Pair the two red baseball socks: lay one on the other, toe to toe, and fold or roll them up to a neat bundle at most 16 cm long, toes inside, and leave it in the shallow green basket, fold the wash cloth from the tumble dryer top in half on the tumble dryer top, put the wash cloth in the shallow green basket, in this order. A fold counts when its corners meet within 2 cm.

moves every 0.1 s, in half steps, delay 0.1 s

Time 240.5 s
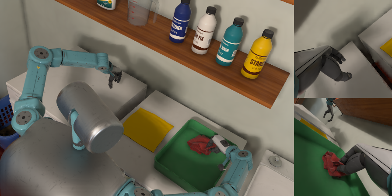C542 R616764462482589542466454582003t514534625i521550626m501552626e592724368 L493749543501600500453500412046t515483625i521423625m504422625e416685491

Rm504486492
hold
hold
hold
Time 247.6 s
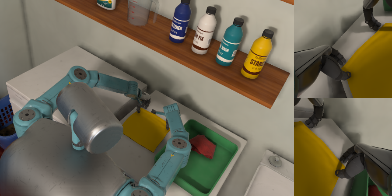C542 R571776504500600500545500589034t514521624i521570625m504570625e562714411 L534776528500600500437500422035t515479625i521429625m504429625e454702488

R498510496t501504500i500495500m500495500 L496508497t501495500i500504500m500505500
R498510496t501504500i500495500m500495500 L495508498t501495500i500504500m500505500e498494501
R497510495t501504500i500495500m500495500 L495508496t501495500i500504500m500505500
R499510494t501504500i500495500m500495500 L495510496t500494500i500504500m500505500
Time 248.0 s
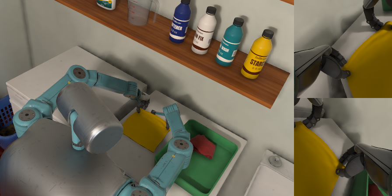C542 R571776503500600500545500589024t514525624i521564625m504564625e563713410 L533776528500600500437500422025t515474625i521434625m504435625e453701488

R499510494t501504500i500494500m500495500 L496510497t500495500i500505500m500505500
R500510496t501503500i500494500m500495500 L496508497t501495500i500505500m500505500
R498510496t501503501i500494500m500495500 L495510496t501494500i500505500m500505500
R497510495t501503501i500494500m500495500 L494510497t501494500i500505500m500505500
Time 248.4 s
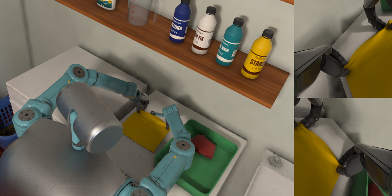C542 R570776502500600500545500589013t515530624i521558626m504558625e565713409 L532776526500600500437500422014t515469625i521439625m504441625e452700488

R499510494t501504500i500494499m500495500 L495508498t501494500i500505500m500505500
R499510494t501505500i500493499m500495500 L496510497t500494500i500506500m500506500
R499510494t501505500i500493498m500494499 L496510497t500494500i500507500m500506500
R499510494m500494499 L494510497t500499499i500507499m500507499
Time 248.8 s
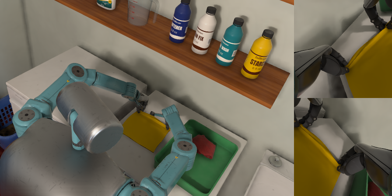C542 R570776501500600500545500589003t514535624i521553626m504553626e567713408 L532776526500600500437501422005t515464625i521444626m504446626e451700489

R497508495t501506498i499493498m500496498 L494508497i500509498m500507499
R497502495500500500500t502520492i498484493m501491495 L495502496t501483494i499512495m501507496
R498480492504500498500t504533485i497476488m501487493 L493480492504498498500t503468488i498519491m501510494
R496456488509500495500t505536482i495474487m501486492 L492456489506498494500t505458480i497525487m501512492
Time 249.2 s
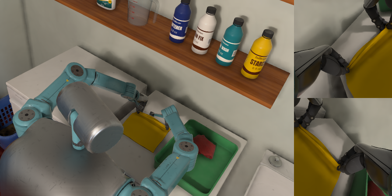C542 R569776500500600500545500589000t515535624i523551626m504551626e568713407 L531776525500600500437501422001t515466625i522449626m504451626e450699489

R492438486511500494500i494477488 L492440489510500493500
R492442486509500495500i496475487 L492442489510500493500i498527486e472460504
R496464493505500497500t505536482i496475487m501487493 L494464494i497528486
R499488498
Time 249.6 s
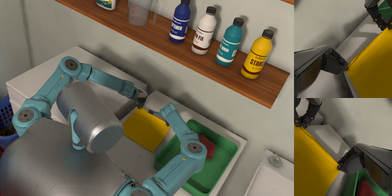C542 R568765498504600507545492589000t515537624i522550625m504550626e574707403 L530765523505600507438508422000t516459624i521446627m506456623e444692490

Ri496474486 L498500501
Rt505537481m502486492
hold
hold
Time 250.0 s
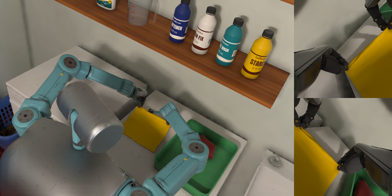C542 R568764498504600508545492589000t515536624i522549625m503549626e575706402 L529764522506600507438509422000t516458624i522446627m506456623e444691490

hold
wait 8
R486486478509500495500 L486486478506500494500
R471472454516500491500 L470474457515500490500
R464470442520500491500e543486454 L462472443517500486500
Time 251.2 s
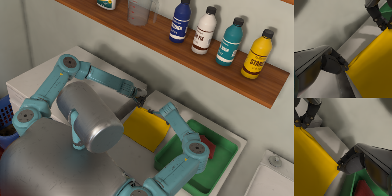C542 R567763496505599510544489589000t515536624i522549625m503549626e577706401 L528763521507599508438511422000t516458624i522446627m506456623e442690491

R464482442520500491500e534494461 L462482443517500486500
R465500444519500490500 L463498445517500486500
R464512442519500490500 L462512443517500486500
R464520442521500489500 L462520443519500485500e480532504
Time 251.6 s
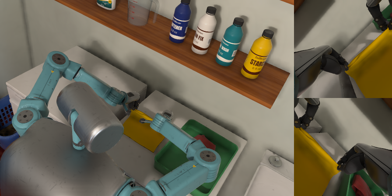C542 R559759485512596525543472586000t515537624i522549625m503549626e584705392 L521759510517596522440528425000t516458624i522446627m506456623e431691492

R466526446519500490500 L466524446517500486500
R472530456516500491500 L472530456512502489500
R476532465511500494500e498530492 L476534465510500493500
R480534472507500496500e495526496 L480536472507500496500
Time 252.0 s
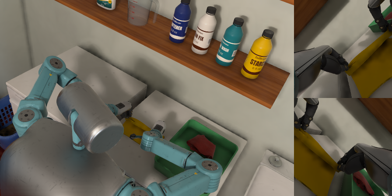C542 R553763474519590538540457581000t515537624i522550625m503550626e587713387 L514763499527590533444543429000t516458624i522446627m506456623e427698493

R484538475507500496500e495528496 L484538475507500496500
R484540475507500496500e494532497 L485538476506500494500
R486534478505500497500t505536482i496475486 L485536476504500495500t504466482i496527486m499506496
R490520485504500498500t503524490i498487494m501496496 L490520485504500498500t502480490i498515493m499498499e495530498
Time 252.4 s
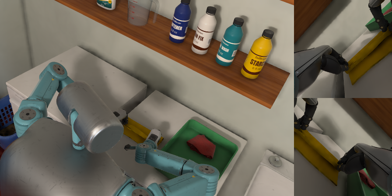C542 R549771468522587543539452578000t515537624i522550625m503550626e586719386 L510771493530587538445549432000t516458624i522446627m506456623e428706493

R496504493t501497499i499509500m500515499 L496504493t500506499i499493499m499479503e496512500
R499494498t500478501i499526500m501526500 L499494498t499524501i499480500m499467503
R501492497t500474500i497528499m501523499 L499492498t499530502i499477499m499470503
R499494498i498523498m501517499 L499492498t499525500i498480498m499482500
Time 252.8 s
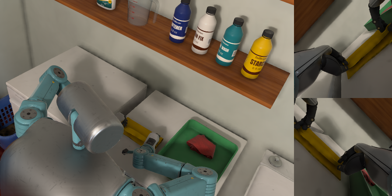C542 R548773466522587545539450577013t515533624i522559626m504563625e585721386 L509773491531587539446550432009t516463623i522439626m505438625e428709493

R499494498t500492499i499509499m500508499 L499492498t500511500i499491499
R497492499i500502500 L499494498i499498500
R498490496498500501500m500501501 L499492498498500501500
R496476493489500506500 L494476494492500507500
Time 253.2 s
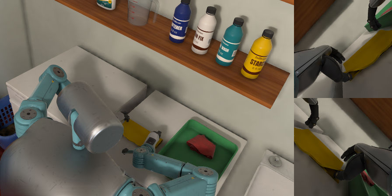C542 R547771466522587545539450577052t515513624i521580625m504579625e586721386 L509771491531587539446550432051t515486625i521420625m504421625e427708493

R493462490481500510500 L492462489484500513500
R490460490476500511500t500501501e508452507 L494460485480502518500
R489468492474498512500t500498501i500503501m500503500 L498468488476502520500t500502500i500497500m500498501
R487478498471496513500t500495500i500506500m500506499 L503478489475504521500t500505500i500494500m500494501e497452499
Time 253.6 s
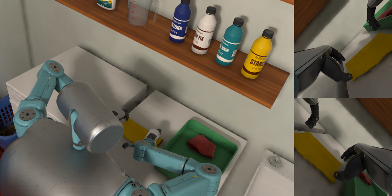C542 R546765464517592534541462583051t515514624i521580625m504580626e587714386 L507765488524592530442539428051t515486625i521421626m504420625e425702493

R488488502469494514500t500495500i500505500m500505500 L509488491474506523500m500495500e508454498
R486496508469492514500 L513494491474508523500e514462497
R487498509471492513500 L513498491475508521500e516470496
R492498507481494510500 L508498493484506513500
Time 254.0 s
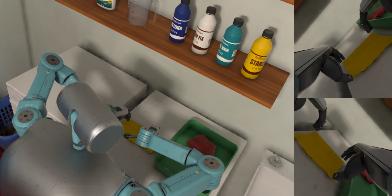C542 R543762463507599514540485590061t515509624i521585625m504585625e587708388 L508762485509599512435515426060t515491625i521415626m504415625e426693493

R496498502
hold
hold
hold
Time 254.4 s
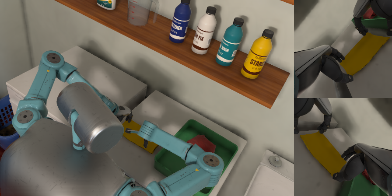C542 R541762463502600506538494592062t515509625i521585625m504585626e586706390 L509762484504600505432506427061t515491625i521415626m504415625e427690492

hold
hold
R502502499
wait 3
R501502497500504500500t500506500i500494500m500494500
R499506494500508500500t500512500i500488500m500489500
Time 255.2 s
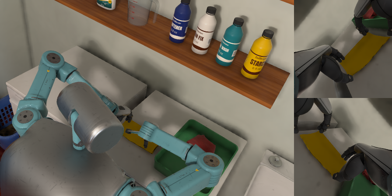C542 R542762463502600506538494592062t515509625i521585625m504585626e586706389 L509762484504600505432506427061t515491625i521415626m504415625e427690492

R498508492500510500500t500512500i500488500m500488500
R498508492500510500500t500511500i500488500m500488500
R499508494500510500500t500508500i500495500m500494500
R499508494500508500500t500503500i500495500m500495500
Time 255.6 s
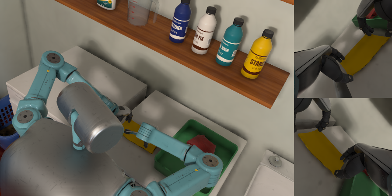C542 R541764462502600505544494589037t515521625i521572625m504572626e586707390 L509762484504600505432506427061t515491625i521415626m504415625e427690492

R499510494499508498500t500503500
R498510492500510500500t500506498i500494499m500496499
R499508494500510500500t500502500i500499500m500499500
R499510494500510500500
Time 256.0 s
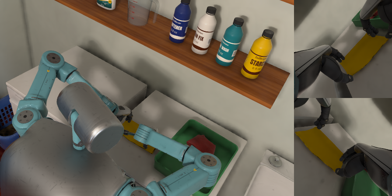C542 R541766460503600505550494586026t515526624i521567625m504567626e585709391 L509762484504600505432506427061t515491625i521415626m504415625e427690492

R498524496
R499536498i500501500
R500538500e496516500
R500532500t500503500i500497500m500497500e496510500
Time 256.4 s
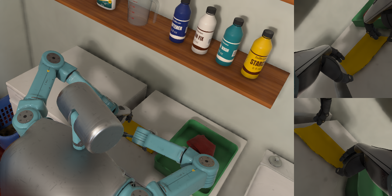C542 R541770459503600505554494584026t515526625i521567625m504567626e584712392 L509762484504600505432506427061t515491625i521415626m504415625e427690492

R501520502t500506500i500496500m500494500
R502508504i500495500
R503500505t500506500i500495500m500494500
R503500505t500505500i500495500m500494500
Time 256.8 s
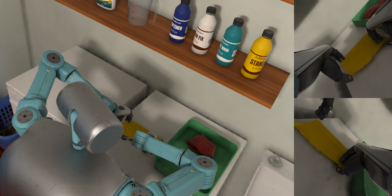C542 R541775460503600505554494584017t515531625i521563625m504562626e583714392 L509762484504600505432506427061t515491625i521415626m504415625e427690492

R506500506t500505500i500495500m500494500
R505500504t500505500i500495500m500494500
R505500504t500505500i500495500m500494499
R503500505t500505500i500495500m500494499
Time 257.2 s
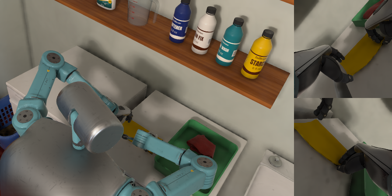C542 R542775461503600505554494584005t515537625i521557625m504555626e583714392 L509762484504600505432506427061t515491625i521415626m504415625e427690492

R503500505t500506500i500494500m500494500
R503500505t500508499i500494499m500494499
Rt500504499i500492498m500495499
R501500502t501518494i499488496m500494497
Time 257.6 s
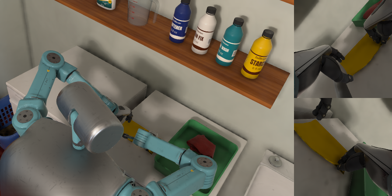C542 R543775462503600505554494584000t515538626i521553626m504551627e583714392 L509762484504600505432506427061t515491625i521415626m504415625e427690492

R501500502t503531486i498480491m501489494
R501498502t505542478i496475486m501486491
R502488504i497475487
R505476504
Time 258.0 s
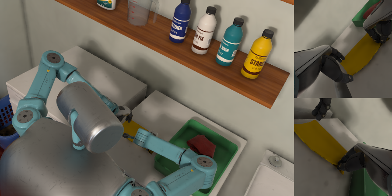C542 R543775462503600505554494584000t515539626i521551626m505550626e583714392 L509762484504600505432506427061t515491625i521415626m504415625e427690492

R506472506t505540479i497476487
R504474507
R503482505
hold
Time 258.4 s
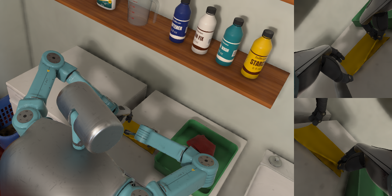C542 R544769464503600505554494584000t515540625i521550626m505549626e583711392 L509762484504600505432506427061t515491625i521415626m504415625e427690492

hold
hold
R498512492
R496524484
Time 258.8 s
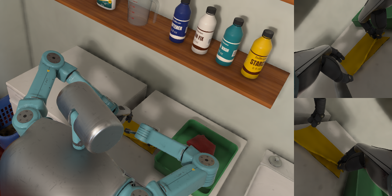C542 R544768464503600505554494584000t515540625i521550626m505549626e583711392 L509762484504600505432506427061t515491625i521415626m504415625e427690492

R495530482e501510497
R494526485t505539479e499508498
R493514490t504527487i498486493m500495495
R495504491t501504496i500506500m499510499
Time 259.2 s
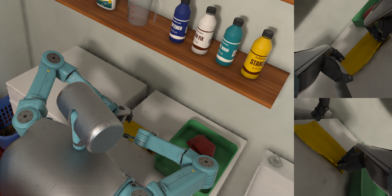C542 R543774461503600505554494584000t515540625i521550626m505549626e584713391 L509762484504600505432506427061t515491625i521415626m504415625e427690492

R496498493t500486499i500512499m500515500
R497498495t501483500i500519500m500515500
R495496496t501482500i500517499m500513500
R495496496t500492500i500509500m500507500
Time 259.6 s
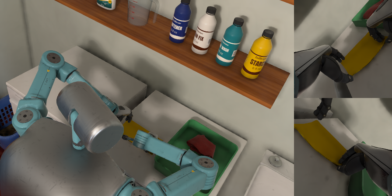C542 R542774459503600505554494584017t515531624i521561625m504563625e584713391 L509762484504600505432506427061t515491625i521415626m504415625e427690492

R497498495t500499500i500501500
R498494496t500499501i500501501m500503501
R501476502t500493500i500507500m500508500
R504456512500496500500t500488500i500513500m500513500
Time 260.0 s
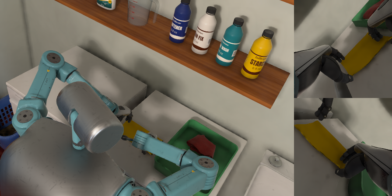C542 R541773458503600505554494584032t515523624i521570625m504570625e584713391 L509762484504600505432506427061t515491625i521415626m504415625e427690492

R507448521500484500500t500487500i500513500m500513500
R511452528500474500500
R509472520500482500500
hold
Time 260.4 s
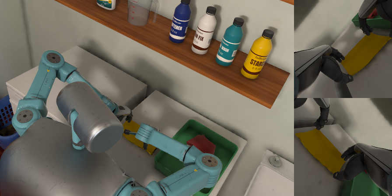C542 R542763462503600505545494589059t515510625i521584625m504584625e586707390 L509762484504600505432506427061t515491625i521415626m504415625e427690492

hold
hold
R495524496500502500500e497508504 L504524503500506500500
R492548493500504500500e494522506 L507548505500512500500
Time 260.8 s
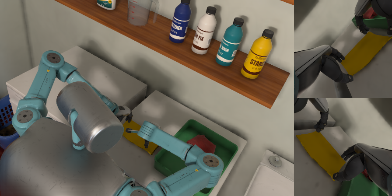C542 R543763463503600506543494590062t515509625i521585625m504585625e586707389 L509762484504600505432506427061t515491625i521415626m504415625e427690492

R492556493500504500500e492530507 L507556505500510500500
R495548496500504500500 L506548503500506500500
R498542496 L503542501
R499536498 L500536500
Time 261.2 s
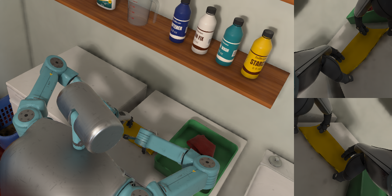C542 R541773462503600505545494589062t515509625i521585625m504585625e585712391 L511773485504600504427506432061t515491625i521415626m504415625e429696493

R499522498 L500522500
R499510498
hold
Lt501501499m501499500
Rt501503500i500497500m500497500 Lt501498499i501502499m501503500
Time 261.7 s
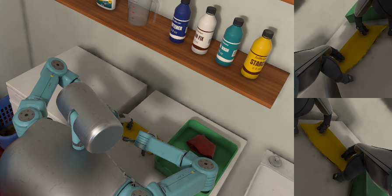C542 R541776462503600506545494589062t515509624i521585625m504586625e584714390 L511776485504600504427506432062t515491624i521415626m504415625e429699493

R501508502t501505500i500495500m500495500 L501506502t500495500i500504500m500505500
R502504504 L504502503t500494500i500505500
R506504506i500495500m500495500 L505502504i500505500m500505500
R506504506t500505500i500495500m500495500 L503502505t500495500i500505500m500505500
R505504504i500495500m500495500 L503502505t500496500i500505500m500505500
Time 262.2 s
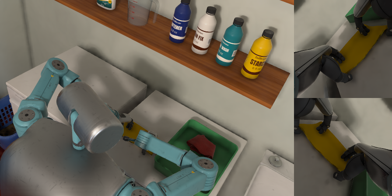C542 R542776463503600506545494589053t515512624i521580625m504580625e584714391 L511776486504600505427506432051t515486624i521420625m504420625e430699493

R503504505t500504500i500495500m500495500 L505502504t500496500i500505500m500504500
R503504505t500504500i500495500m500495500 L505502504t500496500i500505500m500504500
R502506504t500504500i500495500m500495500 L502502504t500496500i500505500m500504500
R502506504t500504500i500495500m500496500 L502502504t500496500i500505500m500504500
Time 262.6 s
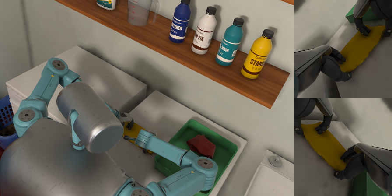C542 R542776464503600506545493589043t515517624i521575625m504574625e584714391 L512776487505600505427507432041t515482624i521425625m504426625e430699493

R503504505t500505500i500495500m500496500 L505504504i500505500m500504500
R503506505t500505500i500495500m500496500 L505504504t500496500i500505500m500504500
R502506504t500505500i500495500m500496501 L505502504i500505500m500504501
R504506503t500505500i500495500m500496501 L505502504t500496500i500505500m500504501
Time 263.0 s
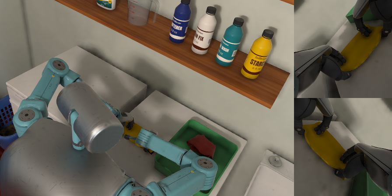C542 R543776465503600506545493589033t515521625i521569625m504569625e583715391 L513776488505600505427507432032t515478624i521431625m504431625e431699493

R504506503t500505500i500495500m500496501 L505504504t500496500i500505500m500504500
R503506505t500505500i500495500m500495500 L504504503t500496500i500505500m500505500
R503506505t500505500i500494500m500495500 L502504504t500496500i500505500m500504500
R502506504t500506500i500494500m500495500 L503504505t500496500i500505500m500504500
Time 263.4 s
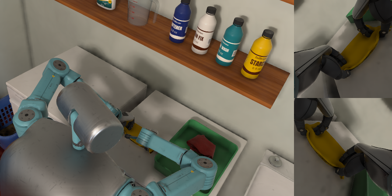C542 R544776466503600506545493589022t515527625i521564626m504564625e583714391 L514776488505600505427507432023t515474624i521436626m504436625e431699493

R502506504t500506500i500494500m500495500 L505504504t500495500i500506500m500504500
R502506504t500506500i500494500m500495500 L505504504t500495500i500506500m500504501
R504508503t500506499i500493499m500495500 Lt500495500i500506500m500504501
R504508503t500506499i500493499m500495500 L502506504t499494499i500507499m500504500
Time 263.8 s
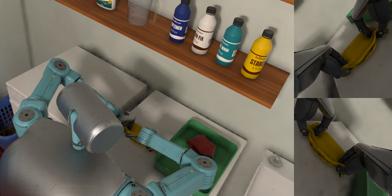C542 R544776468503600506545493589011t515532625i521558626m504558625e583714392 L515776489505600505427507432014t516471625i521442626m504441625e432699493

R503508505t500506499i500493499m500495500 L505506504t499493499i500507499m500506499
R503508505t500504500i500496500m500495500 L505506504t499497499i500508499m500506500
R504508503t500501500i500500499m500495500 L505506504i500502499
R504508503t500502499m500495500 Li500500499m500506499
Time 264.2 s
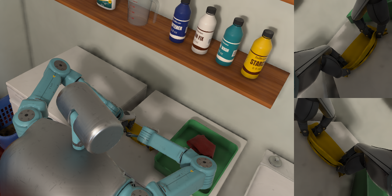C542 R545776468503600506545493589007t515532626i521553626m504554626e583714392 L516776490505600505427507432010t516472625i521447626m504446626e432699493

Rt500511497i500495498m500498498 L502506504i500499499m500507499
Rt502525491i499486495m500494496
R503504501t504536484i498478490m501491494 L499502503t501482495i499510496m501505497
R506488506t504539481i497477488m501488494e501484502 L503488505t502469489i498519491m501509494e500484500
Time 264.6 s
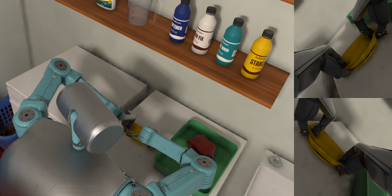C542 R545776469503600506545493589004t516534625i522551625m504552625e583714392 L517775490504600505427506432008t516473625i521450625m504449626e433699493

R507470510e502474504 L506472511t504459482i497525487m501512492e499474498
R511458512e504472503 L509460513e497470499
R510460510i497477488e503476501 L508458511e496474500
R507474508 L507474508m500512493e497484499
